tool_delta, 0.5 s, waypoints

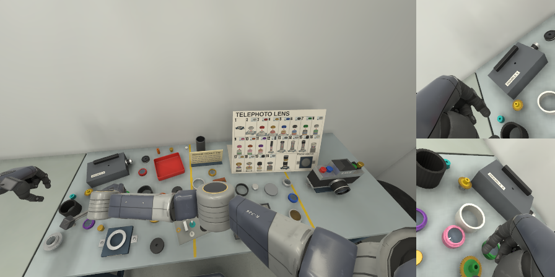R -353 648 276, 0 100 0, -57 0 82, 20, tips 15 22 124, 15 71 125, 7 43 74, -10 40 66, -22 39 60. L -516 491 253, 0 100 0, 17 0 -99, 16, tips 15 -25 124, 16 -68 126, 6 -44 74, -10 -40 66, -21 -39 59. Base. Camera 702, 0 71 71, 100 0 0

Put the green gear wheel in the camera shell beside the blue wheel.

R499500518500500500494t500504500i500496500m500500499r500500500l500500500 L500500500500500500499t500500500i500500500m500500500r500500499l499500500 B500500500
